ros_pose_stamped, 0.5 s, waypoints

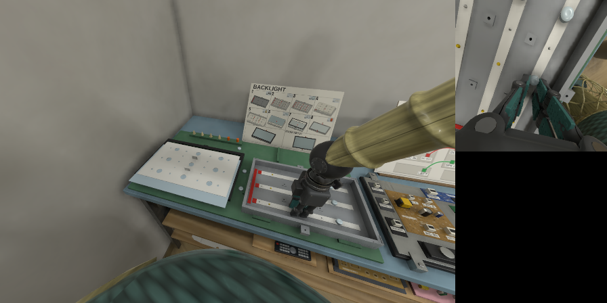R 453 -40 45, 0 0 -100, -93 -36 0, 17. Base. Head 30 42. Camera 123 41 521, 64 37 -67, 50 -87 0
pose: {position: {x: 0.4527, y: -0.0400, z: 0.0448}, orientation: {x: -0.824, y: 0.566, z: 0.001, w: 0.002}}
gripper: {position: 0.0166}
base: {forward: 0.0000, left: 0.0000, turn_left: 0.000}
head: {pan: 0.521, tilt: 0.733}

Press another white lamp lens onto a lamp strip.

pose: {position: {x: 0.4527, y: -0.0400, z: 0.0328}, orientation: {x: -0.826, y: 0.563, z: 0.002, w: 0.003}}
gripper: {position: 0.0078}
